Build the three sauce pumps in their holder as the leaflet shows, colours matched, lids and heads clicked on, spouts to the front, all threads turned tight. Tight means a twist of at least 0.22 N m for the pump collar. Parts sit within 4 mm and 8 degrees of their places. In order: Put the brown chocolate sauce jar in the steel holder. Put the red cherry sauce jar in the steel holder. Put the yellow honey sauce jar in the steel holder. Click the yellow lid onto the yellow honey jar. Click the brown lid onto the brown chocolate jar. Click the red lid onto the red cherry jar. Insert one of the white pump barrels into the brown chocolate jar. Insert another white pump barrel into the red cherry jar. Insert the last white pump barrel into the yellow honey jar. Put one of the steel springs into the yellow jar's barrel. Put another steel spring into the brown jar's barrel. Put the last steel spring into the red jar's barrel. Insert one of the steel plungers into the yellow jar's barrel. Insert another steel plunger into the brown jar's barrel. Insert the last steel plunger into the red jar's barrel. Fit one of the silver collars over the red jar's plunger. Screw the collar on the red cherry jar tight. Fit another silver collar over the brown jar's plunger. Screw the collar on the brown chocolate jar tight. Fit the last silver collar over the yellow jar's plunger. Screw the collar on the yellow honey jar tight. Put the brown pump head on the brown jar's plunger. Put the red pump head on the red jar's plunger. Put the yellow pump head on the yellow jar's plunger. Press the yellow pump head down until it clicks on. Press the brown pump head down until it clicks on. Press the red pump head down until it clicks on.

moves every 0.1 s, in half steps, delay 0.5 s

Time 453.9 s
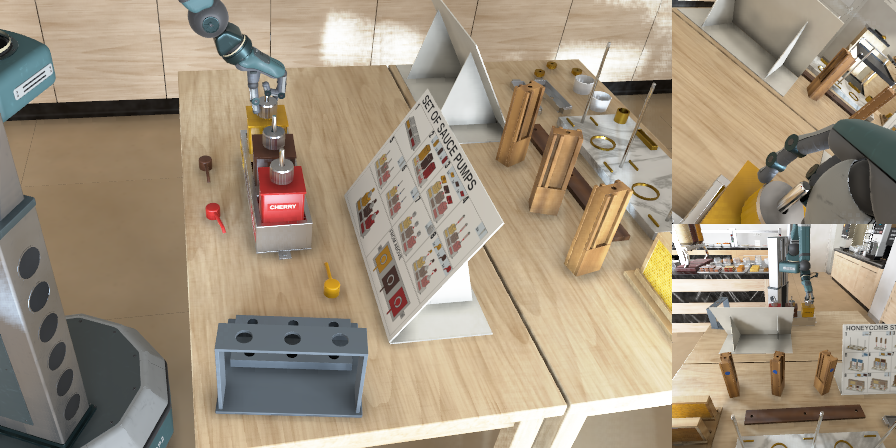C540 R479690576499600508598500517015t494525624i535566625m506545570e411561552

Rt513505499i490495498
Rt514507498i490494498
Rt513508498i491493498
Rt511509498i493492498
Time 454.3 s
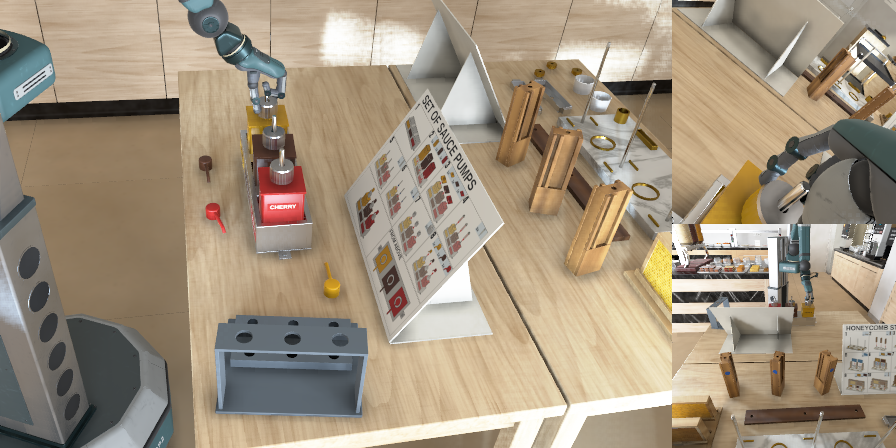C540 R479690576499600508598500517014t497526625i533566625m506545570e411561552

Rt508510498
Rt503498500i497502500
Rt501495500i499504500
Rt497495500i500504500
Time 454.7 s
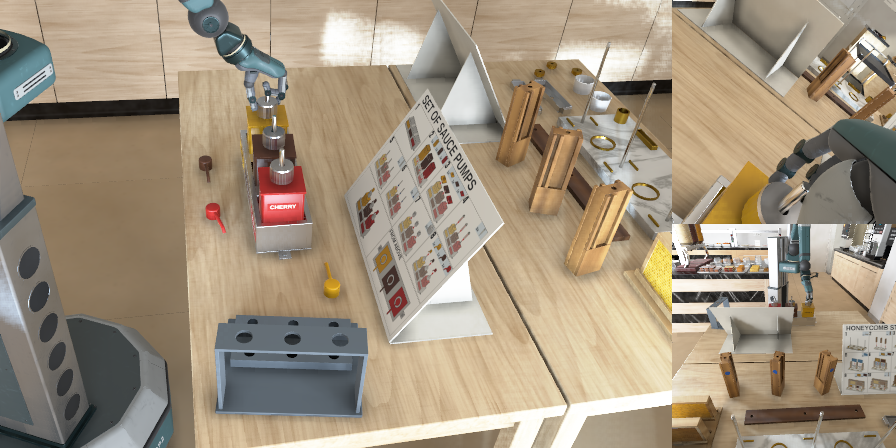C540 R479690577499600508598500517023t507520625i522571625m506545570e411561552

R500502497t490497500i508501500
Rt482503500i516497500
Rt480508500i520492500
Rt485510500i514491500
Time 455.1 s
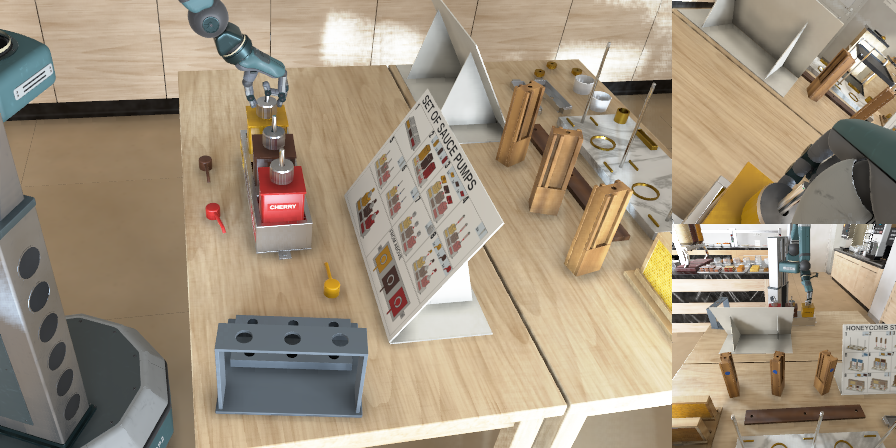C540 R479690577499600508598499517024t517520624i514574625m506545570e411561552

Rt495510499i505491499
Rt504511500i497490499
Rt508511500i494490498
Rt508507501
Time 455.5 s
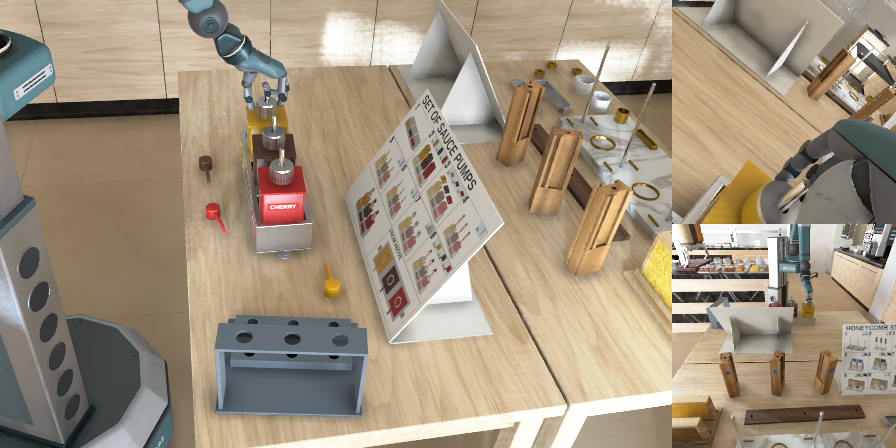C540 R479691576499600508598500517030t507515625i522576625m506545570e411562552

Rt509505500i494494498
Rt510504500i493495498
Rt512504499i491496498
Rt513505499i490495498
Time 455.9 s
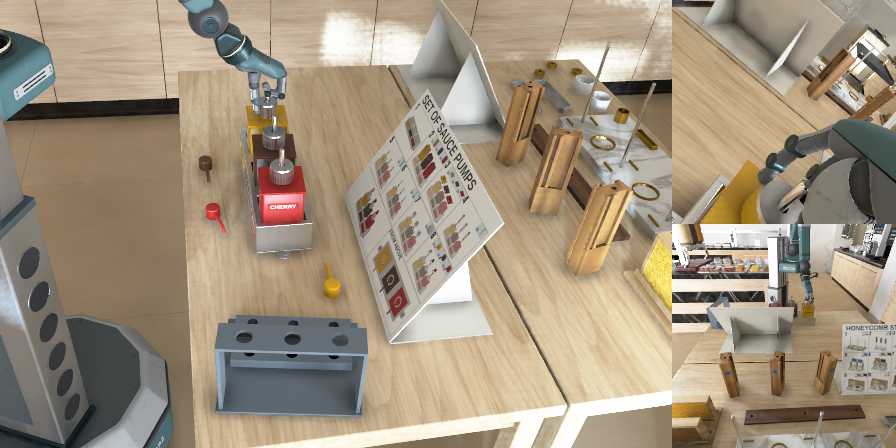C540 R479691576499600508598500517014t494526624i535565625m506545570e411562552

Rt514506499i490495499
Rt514507498i491493498
Rt513509498i492492498
Rt510510498
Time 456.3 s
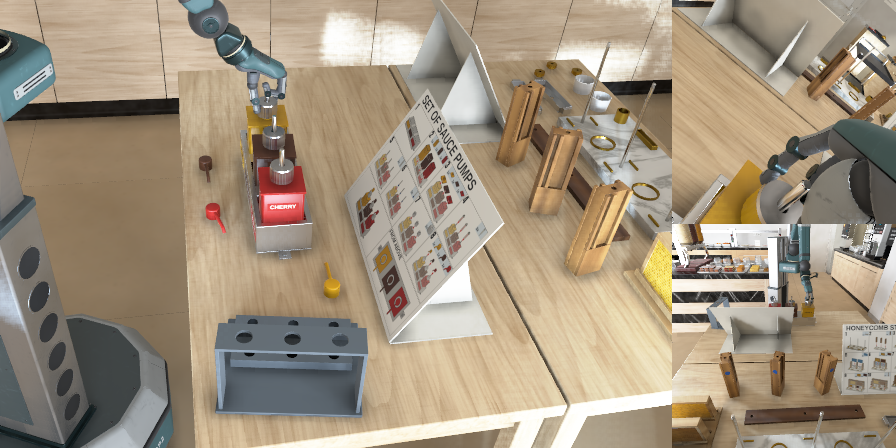C540 R479691576499600508598500517015t497525624i532567625m506545570e411562552

Rt504499500i496500500
Rt502496500i498503500
Rt501495500i499503500
Rt494497500i505502500
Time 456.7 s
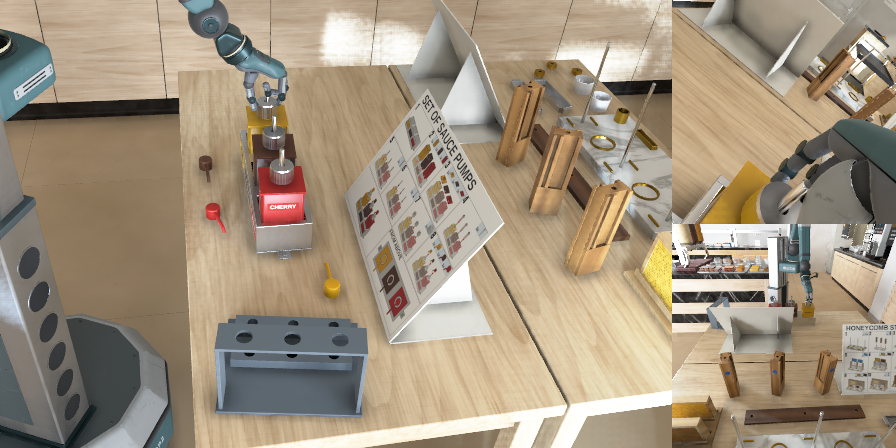C540 R480691576499600508598499517024t509520625i521572625m506545570e411562552

R500500500t486501500i514498500
Rt479506500i519493500
Rt482509500i517491500
Rt491510500i508491500
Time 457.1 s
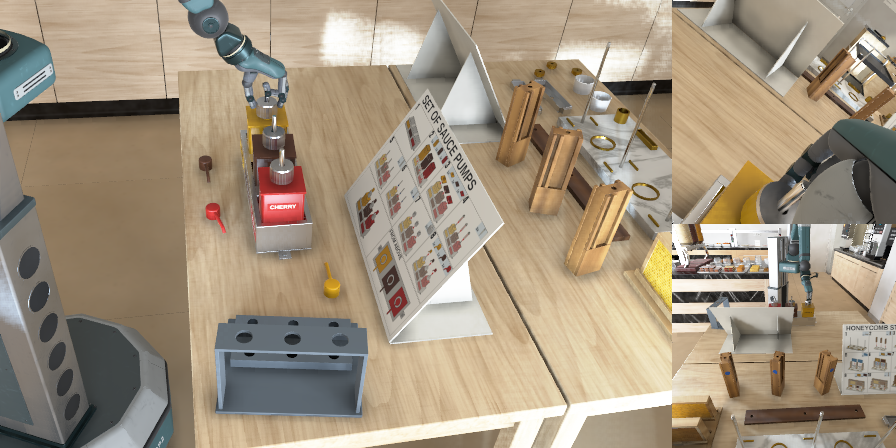C540 R479691576499600508598499517027t516518624i514576625m506545570e411562552

Rt501511500i499490499
Rt507512500i495489498
Rt509508500i495492498
Rt509506500i495494498
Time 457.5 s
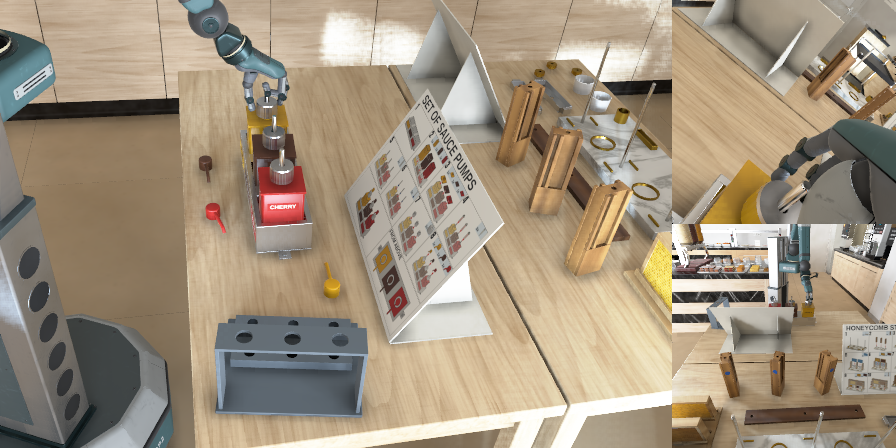C540 R479691576499600508598500517028t503517625i527575625m506545570e411562552

Rt509505500i493495498
Rt511505500i492496498
Rt512505499i491496498
Rt514505499i490495498
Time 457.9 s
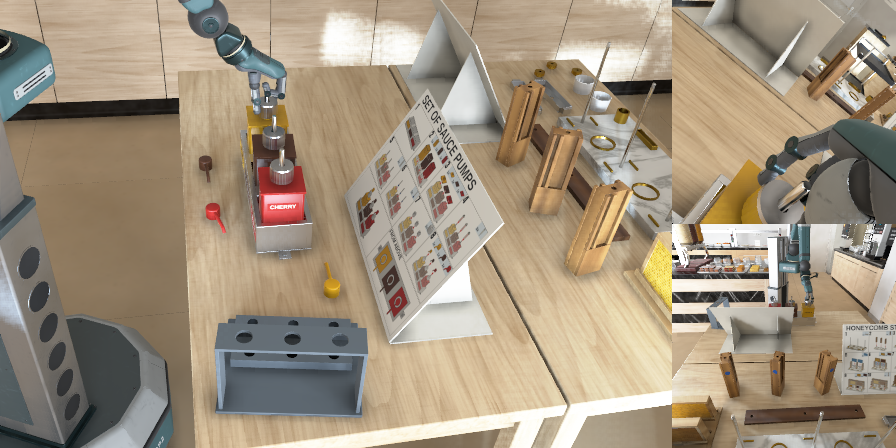C540 R479691576499600508598500517013t495527624i534565625m506545570e411562552

Rt514507498i490494498
Rt513508498i491493498
Rt511509498i494492498
Rt506500500i496500500
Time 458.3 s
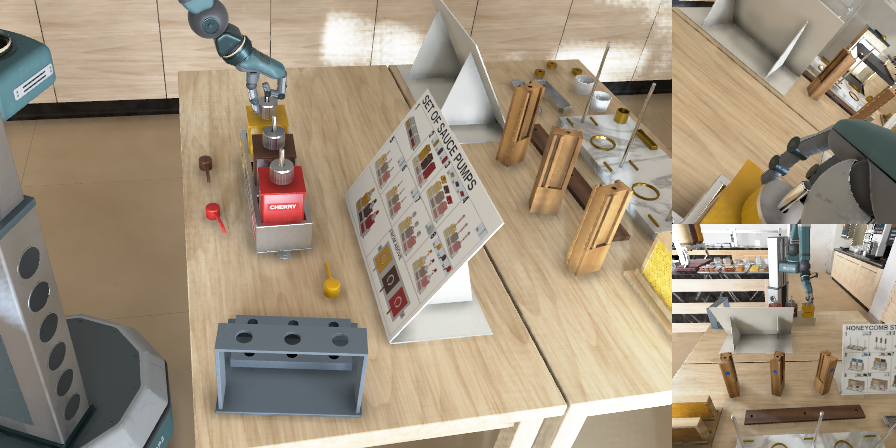C540 R479691576499600508598500517017t498524624i530567625m506545570e411562552

Rt503498500i498503501
Rt502496500i499504500
Rt498496500i502502500
Rt489499500i510500500
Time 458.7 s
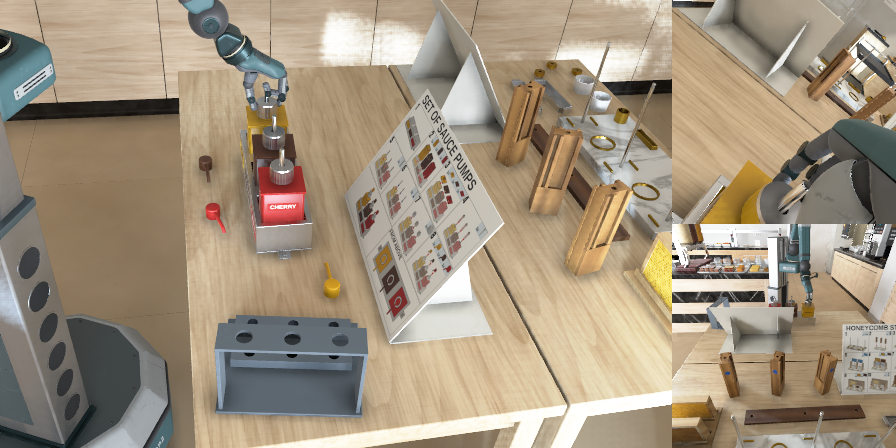C540 R480691576499600508598499517024t511520624i518572625m506545570e411562552

Rt481504500i517496500
Rt480509500i519492500
Rt487510499i512491499
Rt497510500i503490499
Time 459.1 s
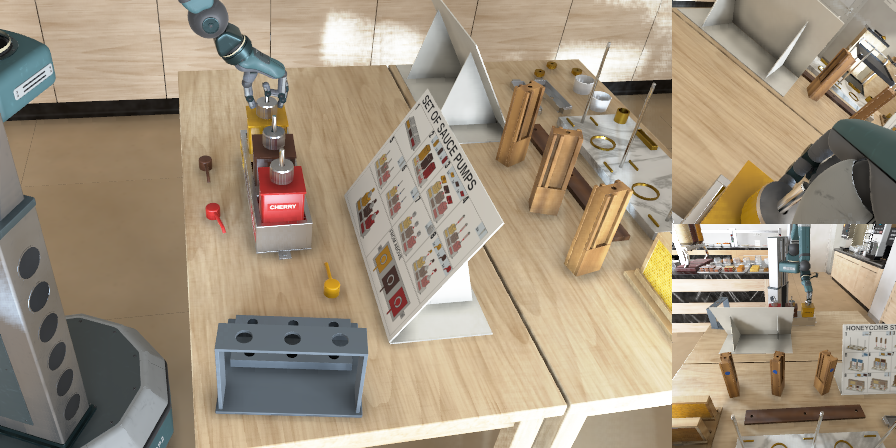C540 R479691576499600508598500517028t516517624i514576625m506545570e411562552

Rt505511500i496490498
Rt508510500i494490498
Rt509507500i495493499
Rt509505500i494494499
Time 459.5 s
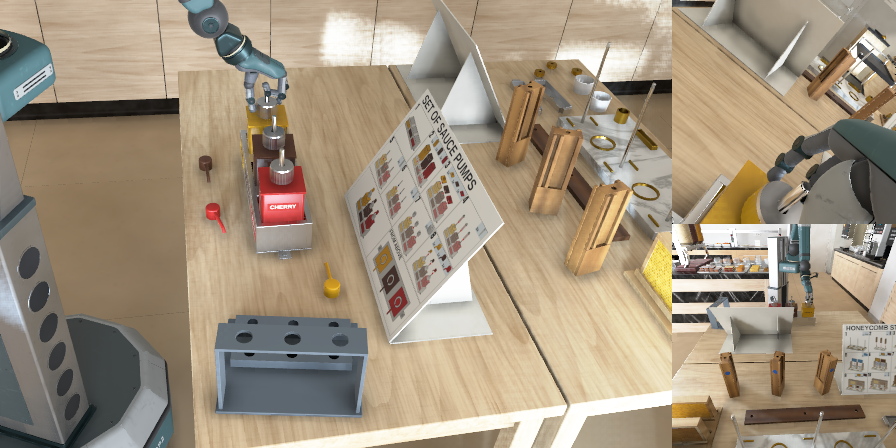C540 R479691576499600508598500517023t496520625i534571625m506545570e411562552

Rt510504500i492496499
Rt512505499i491496498
Rt513505499i490496498
Rt514506499i490495498
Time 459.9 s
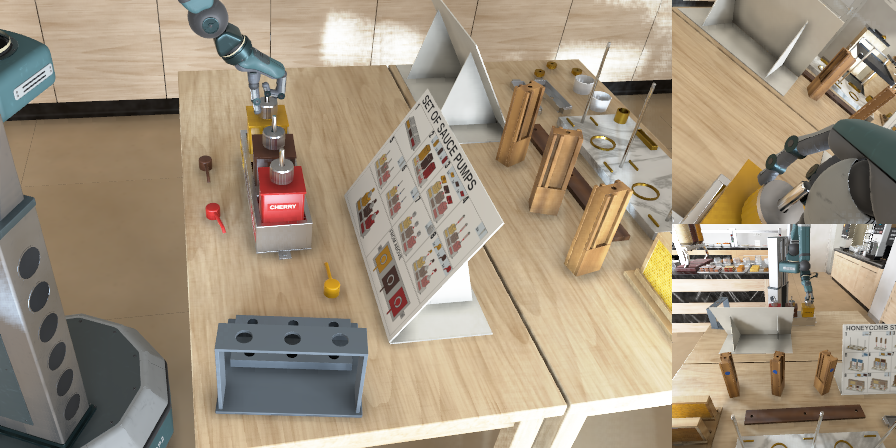C540 R479691576499600508598500517012t495527624i534565625m506545570e411562552

Rt513508498i490494498
Rt512509498i492492498
Rt510509498
Rt505506499i497493499
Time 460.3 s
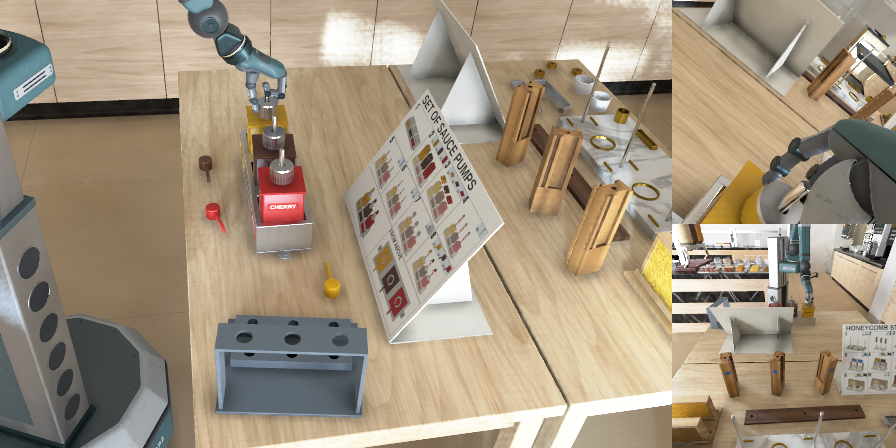C540 R479691577499600508598500517019t501522624i528569625m506545570e411562552

Rt503500500i497500500
Rt502495500i497504500
Rt502495500
Ri499502500
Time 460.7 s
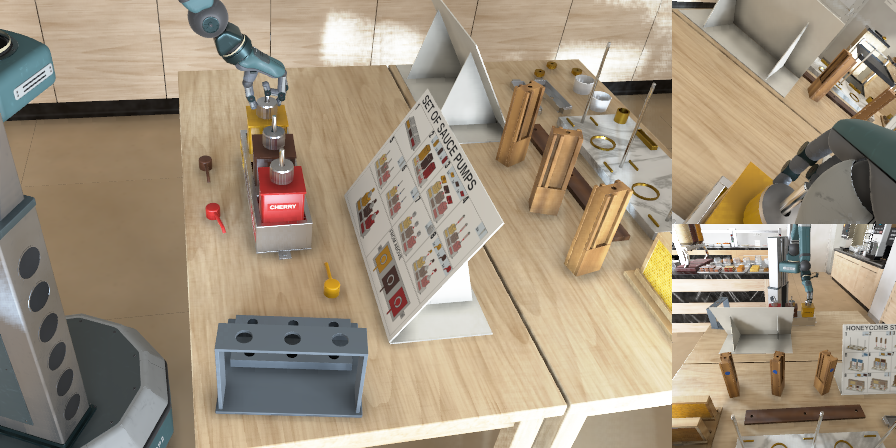C540 R479691577499600508598499518023t511520624i518572625m506545570e411562552

Rt499498500i501501500
Rt498499500
Rt500501500i499500500
Rt500501500i500501500m500499502
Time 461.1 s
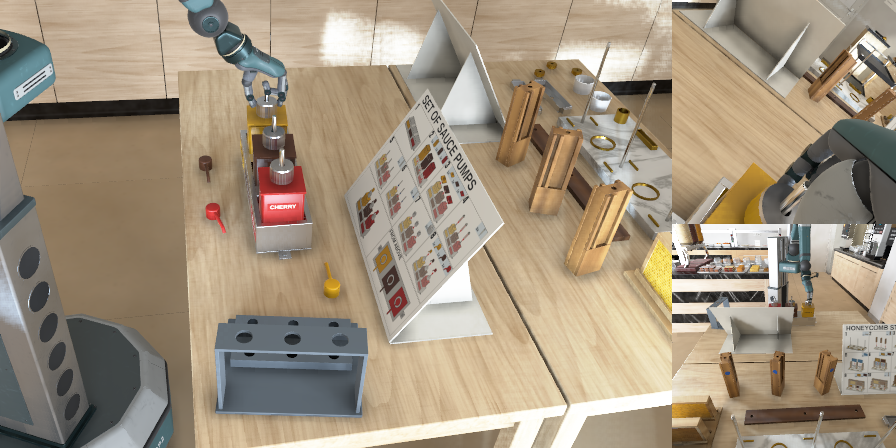C540 R479691577499600508598500518026t516518624i514575625m506545569e411562552

Ri501501500m500499504
Rm500499504
Rt500498500i501502500
R502496496503504500500
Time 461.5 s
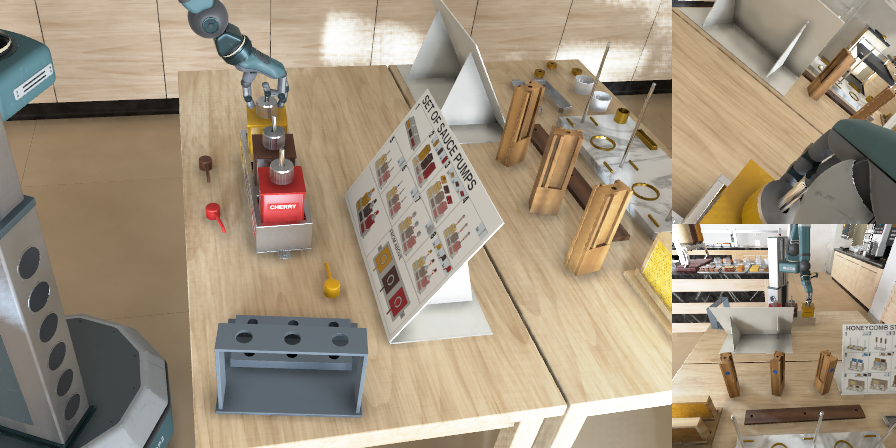C540 R479691576499600508598500517031t515515624i514577625m506545570e411562552

R503494495t500505500i500495500
Rt500505500i500495500
Rt500505500i500495500
Rt499500500i500495500
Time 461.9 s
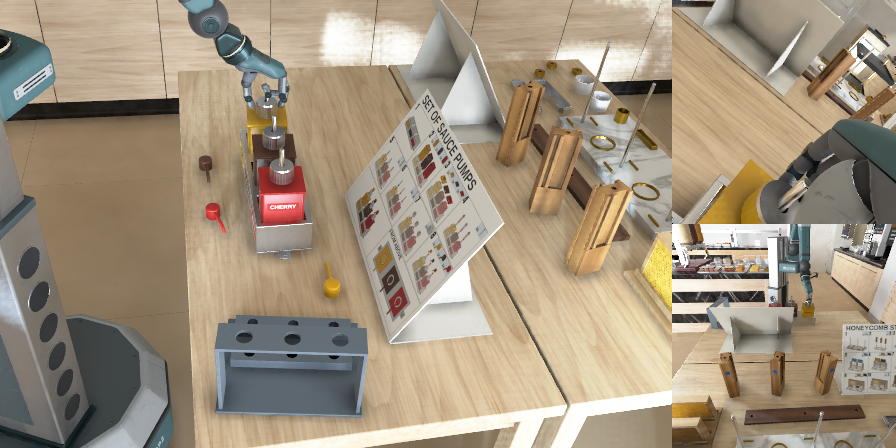C540 R479691576499600508598500517030t515516624i515578625m506544573e411562552

Rt500502500i500497500
Rt501515498i502486497m500500498
Rt502527493i503475492m500500497
Rt503532490i504470489m500500497
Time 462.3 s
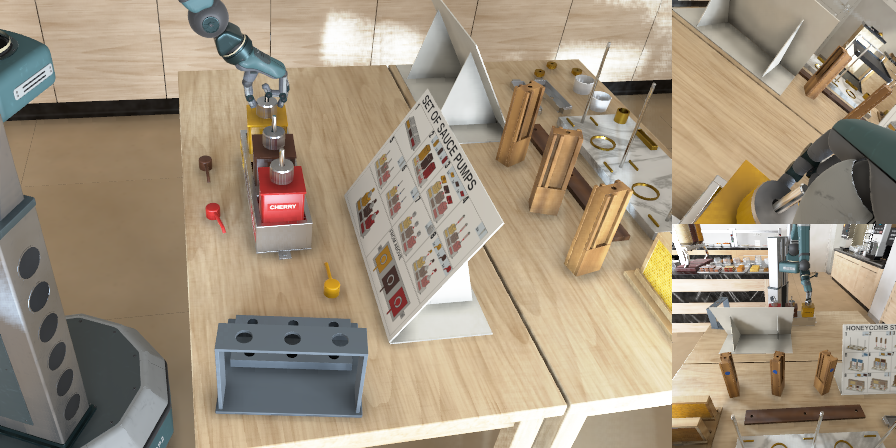C540 R480690576499600509599500516026t515518624i515575625m506543574e411561551

R500502500m500500497
R500506500t503533490i505469490m500500497
R500510500m500500497
R500516500i503469489m500500497
R498518501
Rt504532490m500500497
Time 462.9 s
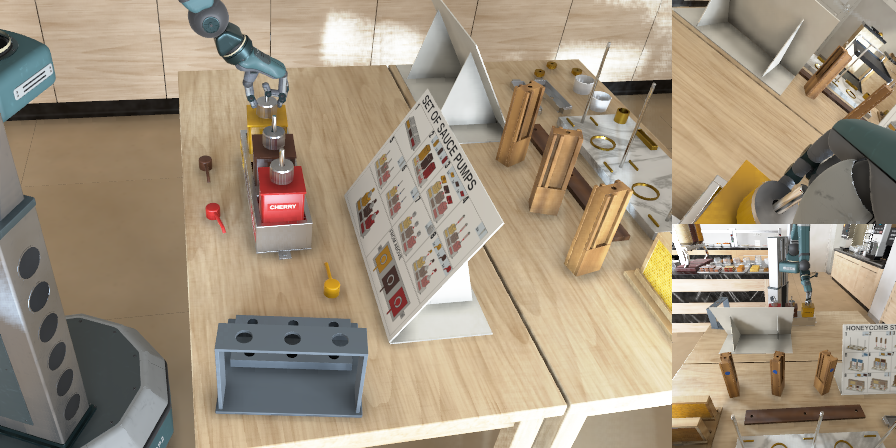C540 R480690576499600509599500516022t515520624i515572625m506544571e411561551

R499516498
hold
Rt506532490m500501498
R503502500500500500500
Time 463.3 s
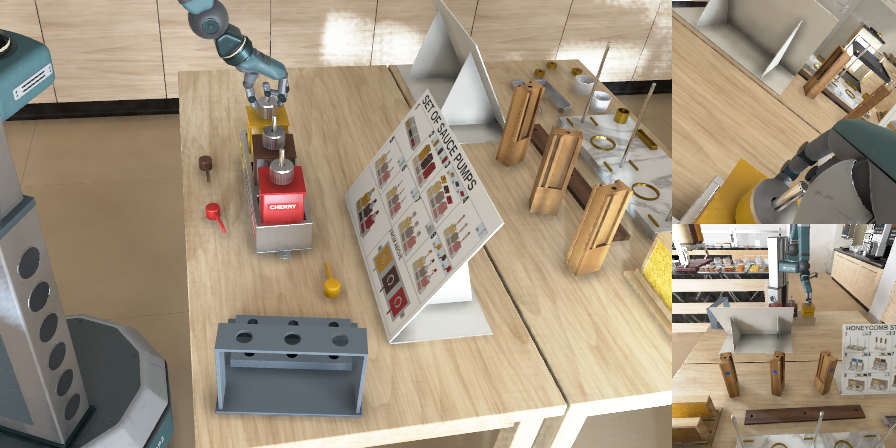C540 R480691576500600509599499515022t515521624i518572625m507544567e411562552

hold
hold
hold
hold
R500500500
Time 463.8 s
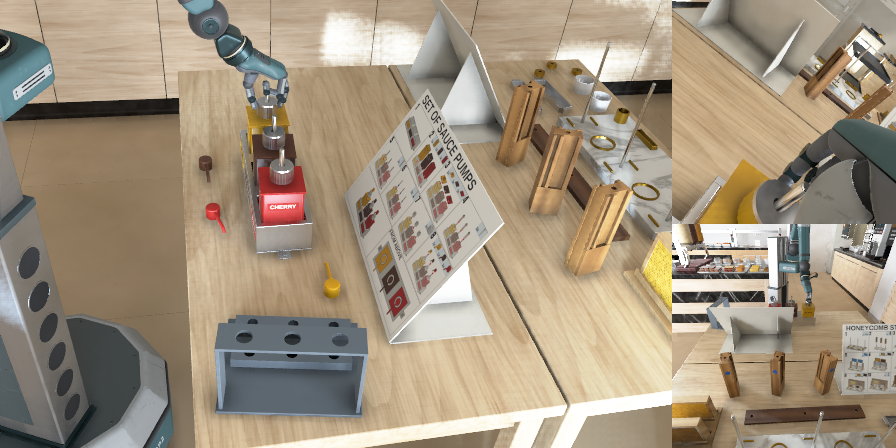C540 R480691576500600509599499516022t514521624i517572625m507544564e412562552

Rt507533489
hold
hold
R500500500500500500500
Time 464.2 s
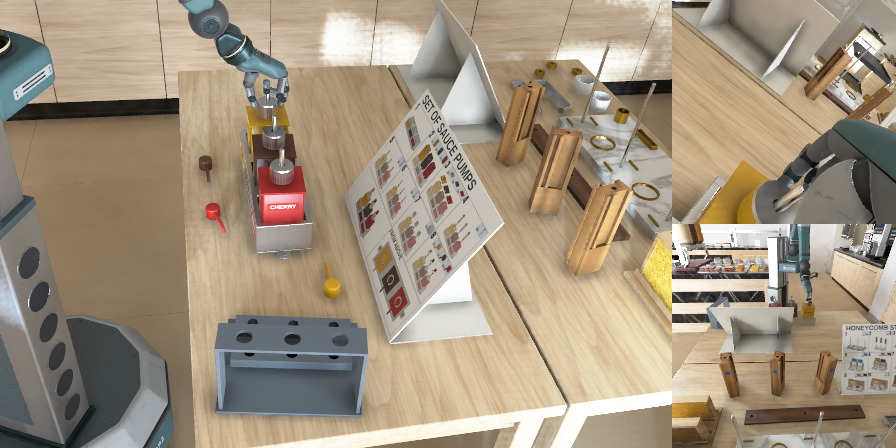C540 R480690576500600509599499516023t514520624i517572625m507545563e411562552

hold
Rt508532489
hold
Rt506523494i501477494
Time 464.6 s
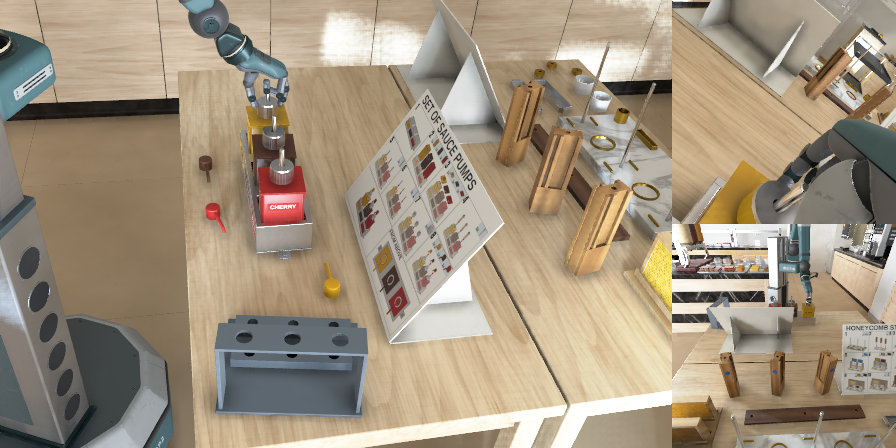C540 R480690576499600509599499516023t514521624i517572625m507545563e411562552

Rt501507499i500493499
Rt500499500i501501500
Rt500497500i501503500
Rt501494500i501505500m500500501
Rt501492500i499509500m500499505
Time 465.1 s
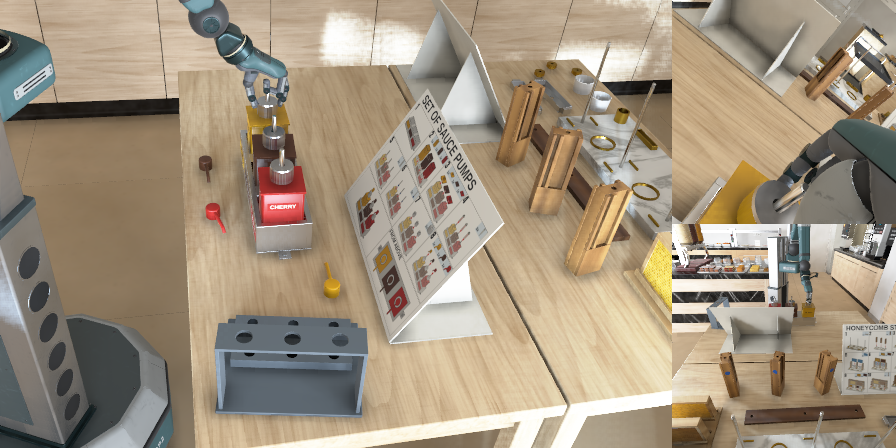C540 R480690576499600509599499516023t514521624i517572625m507545563e411562552

Rt501494500i499505500m500498507
Rt501498500m500499507
Rt501501500m500500506
hold
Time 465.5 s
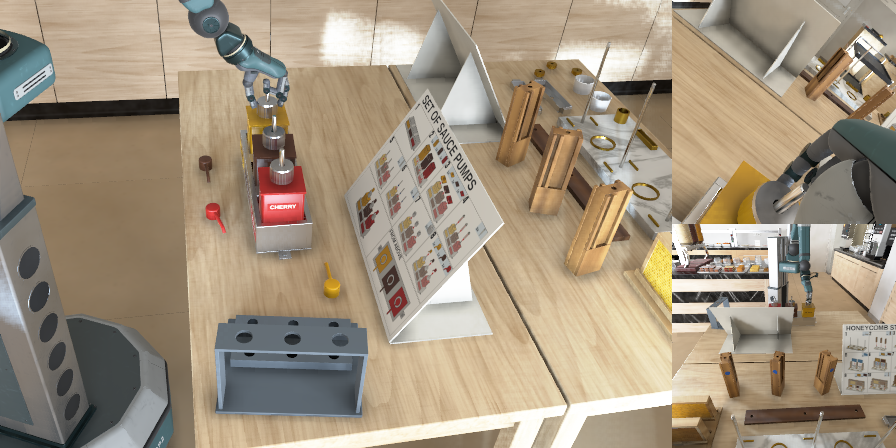C540 R480690576499600509599499516027t513518624i516575625m507545563e411562552

hold
R499506498496494498500m500500501
R499510498492488499500t500501500i500499500
R499508498489484499500
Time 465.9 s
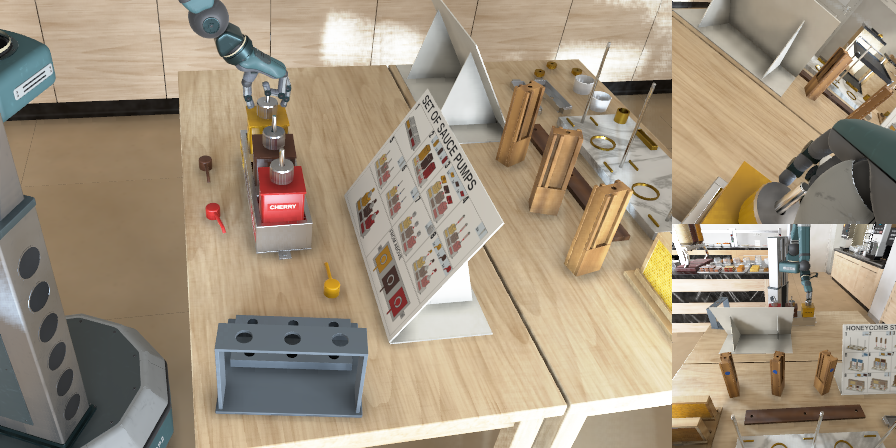C540 R480690576499600509599499516036t515511624i516581625m507543570e411562552

R500498500487482498500
R500494503486480496500
R500492503488480495500
R500494503489482496500
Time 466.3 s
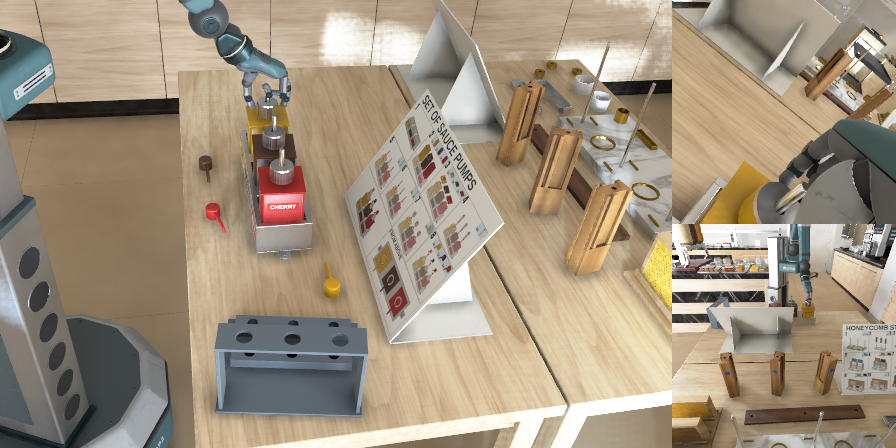C540 R480691576500600508598499517034t515513624i516581625m506543574e411562552

R500494503490486498500
R500496503494492500500
hold
hold
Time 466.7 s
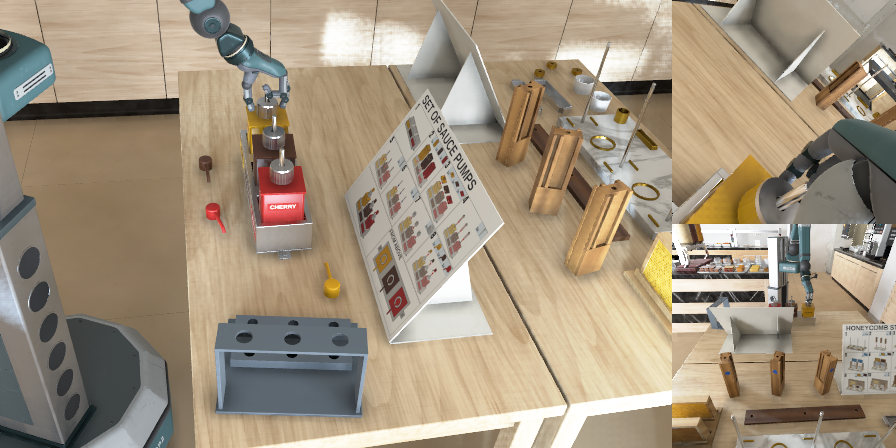C540 R480691576501600499596499529033t515513624i516580625m506543574e411562552

Rt500506500i500494500
Rt500503500i500497500
Rt501511499i501489499m500500498
Rt502521496i502480496m500500497
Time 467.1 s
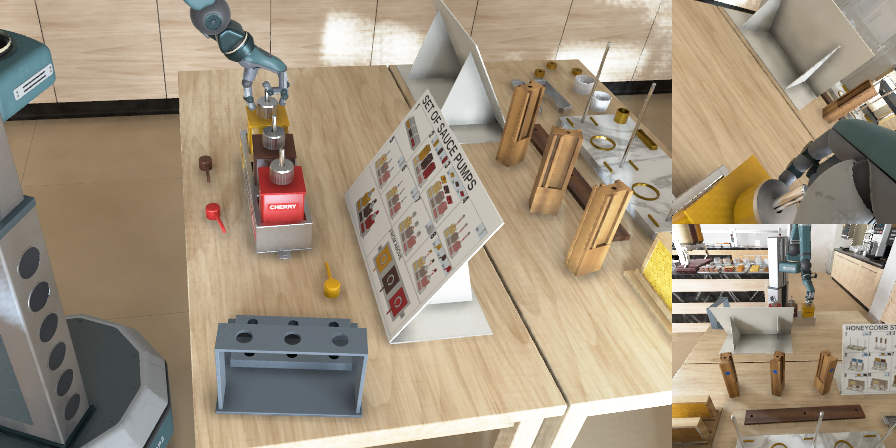C540 R480690576503600492592500539033t515513624i516580625m506543574e411561553

Rt502527493i503474493m500500497
Rm500500497
Rt501527493i502473492m500500497
R500504500m500500497
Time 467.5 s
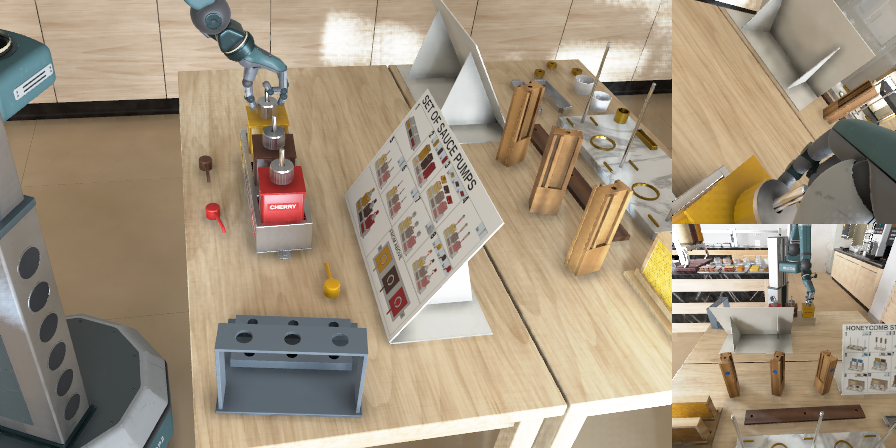C540 R480690576503600492592500539028t515517624i516577625m506543574e411561553

R500510500502502499500t501523494i502476493m500500497
R500510497506508500500t502520495i503481495m500500497
R500510494510516505500t503523494i504478494m500500497
R502510493512520505500t503526493i503476493m500500497
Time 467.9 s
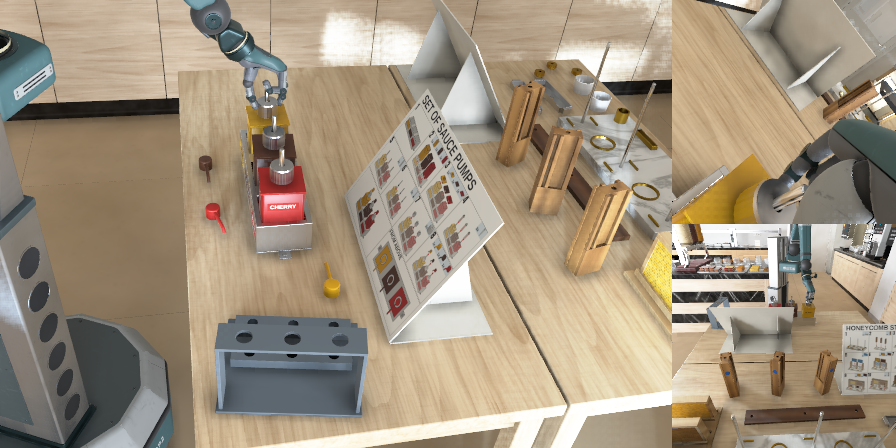C540 R480690576503600492592500539022t516521624i517574625m506543571e411561553

R502508493514522504500t504527493i503474493m500500497
R499508493517524504500m500501498
R499510493517524504500t507527493m500501498
R499510493517524504500
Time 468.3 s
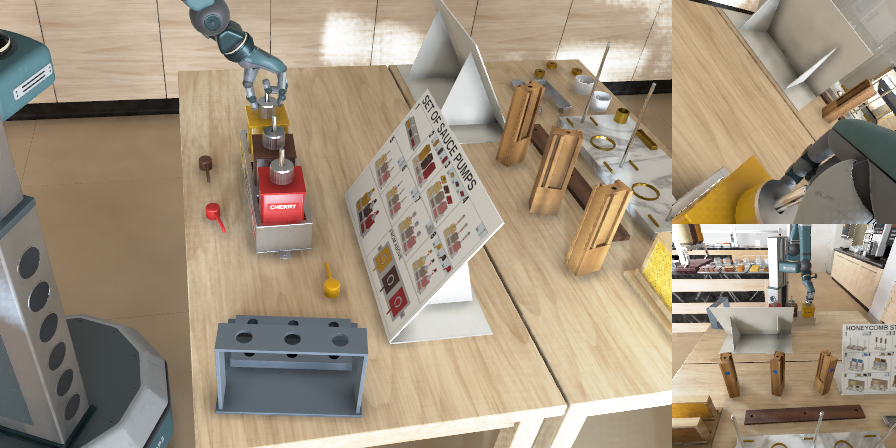C540 R480690576503600494593499537023t514520624i515573625m506544568e411562553

R499510493517524504500
R501510492517524501500t511527493
R499510490517524501500
R498510491517522501500t514527493
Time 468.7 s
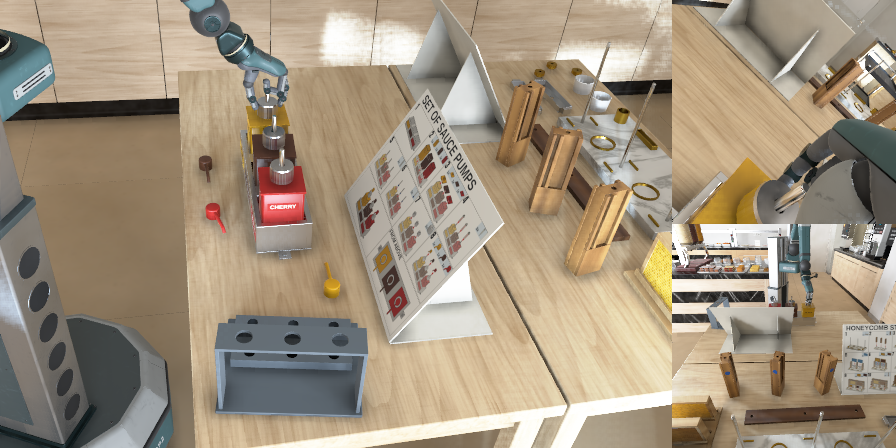C540 R480690576500600504597499523022t511521624i517573625m506544564e411562552

R499510493514518501500
R500508494508512501500
R500508494t515527492
hold
